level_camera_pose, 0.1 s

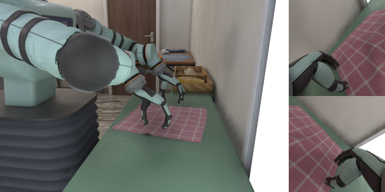R 29 265 599, 2 100 -1, 93 -2 -38, 45, tips 13 10 104, 18 68 105, 3 68 105. L 104 264 813, 2 100 -1, -95 2 30, 45, tips 12 -11 104, 18 -69 105, 3 -68 105. Base. Camera 297, 0 29 96, 100 1 0
R507566400502600499593498462045t500500500i500500500m500500500 L526566453502600499405502530045t500500500i500500500m500500500 B500500500

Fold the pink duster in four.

R508569400503600499593497463045i500501500 L526569453502600499405502530045
